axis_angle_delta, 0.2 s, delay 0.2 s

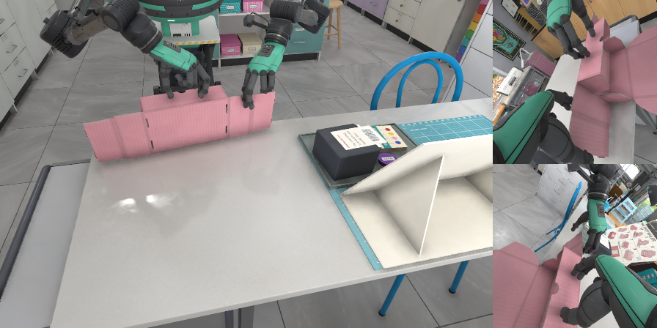R 550 -10 908, 2 2 -100, 6 100 2, 58, tips 14 10 124, 23 83 126, 6 84 125, -10 41 66, -21 39 60. L 541 182 872, 11 3 -99, -69 72 -5, 88, tips 15 5 124, 24 -98 125, 7 -98 125, -10 -40 67, -21 -39 60. Base. Camera 1272 -10 1284, -74 16 -65, 20 98 2

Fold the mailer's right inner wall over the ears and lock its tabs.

right position: 0.2 0.1 -1.7; rotation: 0.96 0.23 0.16 1.8; gripper: 4.4; thumb: -0.3 1.0 0.0; index: 0.0 0.0 0.0; ring: 0.0 0.0 -0.1; little: 0.0 0.0 0.0
left position: -3.6 0.6 -0.4; rotation: 0.12 -0.44 -0.89 5.0; gripper: 6.5; thumb: 0.1 -2.0 0.2; index: -0.1 1.0 0.2; middle: 0.0 1.0 0.1; ring: 0.0 0.0 -0.4; little: 0.1 -0.1 -0.3
base: 0.0 0.0 0.0
